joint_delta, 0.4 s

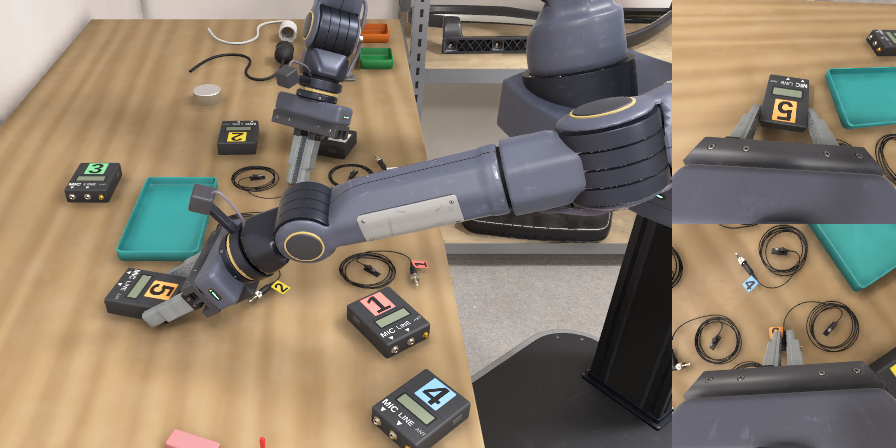R joints 55 41 19 116 65 -1 44, 424 -363 19, 43 18 -88, 39 -92 0, 7. L joints -12 105 48 29 113 -17 -10, 711 -237 18, 54 -60 -59, -74 -67 0, 66. Torso joints 564. Camera 943 403 586, -50 -64 -58, -79 61 0

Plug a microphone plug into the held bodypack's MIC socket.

R499501498499500500500494 L510521594467538457345515
